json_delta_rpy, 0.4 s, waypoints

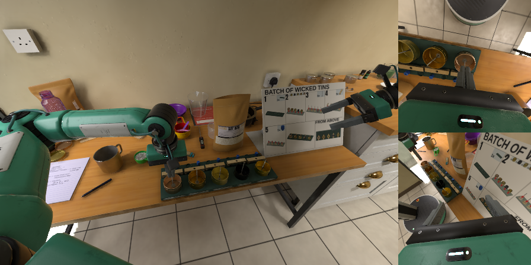R 697 -264 233, 3 77 -64, 100 -4 0, 100. L 411 214 94, 0 0 -100, -49 87 0, 1. Base. Head 18 38. Camera 137 26 516, 75 24 -62, 31 -95 0

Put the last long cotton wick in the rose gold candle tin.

{"right": {"position": {"x": 0.2, "y": 0.2, "z": -0.1}}, "left": {"position": {"x": 1.2, "y": 2.5, "z": -7.6}, "rotation": {"roll": 0.0, "pitch": -0.1, "yaw": 0.0}, "grip": 0.00}, "head": {"pan": -0.1, "tilt": 0.0}}
